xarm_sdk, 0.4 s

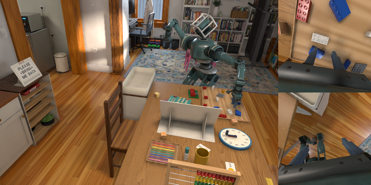R 320 -266 1054, 0 0 -100, 0 -100 0, 110. L 315 728 818, 0 0 -100, -57 -82 0, 46. Base. Camera 1761 1610 1768, -43 -75 -49, -87 49 1
right.set_servo_cartesian([320.4, -265.9, 1054.5, -180.0, 0.0, 0.0])
right.set_gripper_position(850)
left.set_servo_cartesian([315.1, 728.1, 818.4, 179.8, 0.2, -35.0])
left.set_gripper_position(359)
base.move(0.0, 0.0, 0.0)

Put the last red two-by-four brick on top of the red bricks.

right.set_servo_cartesian([320.5, -266.0, 1054.4, -180.0, 0.0, 0.0])
left.set_servo_cartesian([314.9, 728.1, 818.3, 179.8, 0.2, -35.0])
base.move(18.5, 55.3, -6.5)
